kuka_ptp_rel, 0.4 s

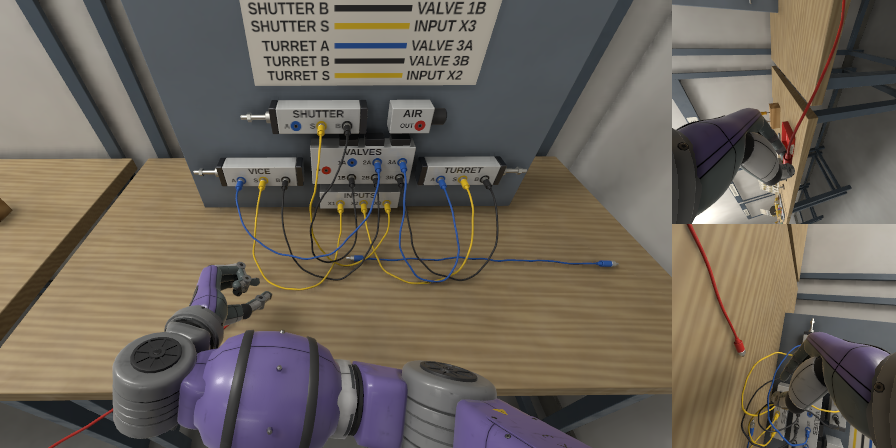R joints 62 -10 -81 92 -30 -101 11, 446 129 97, 56 -61 -55, 74 67 1, 10, tips 15 29 124, 15 64 125, 6 44 74, -10 40 66. L joints 59 123 -114 140 -40 -69 85, 151 560 129, -2 83 -56, -100 -4 -1, 2, tips 15 -35 124, 16 -58 126, 6 -45 64, -10 -43 57. Torso joints 441. Base. Head 0 45. Camera 164 0 528, 71 0 -70, 0 -100 0

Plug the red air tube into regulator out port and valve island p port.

R: PTP_REL {A1 1.85, A2 -5.30, A3 -5.64, A4 -13.31, A5 3.11, A6 6.54, A7 7.88}
R: GRIP(9.2)
L: PTP_REL {A1 0.00, A2 -0.03, A3 0.01, A4 0.05, A5 0.04, A6 -0.06, A7 -0.07}
L: GRIP(0.5)
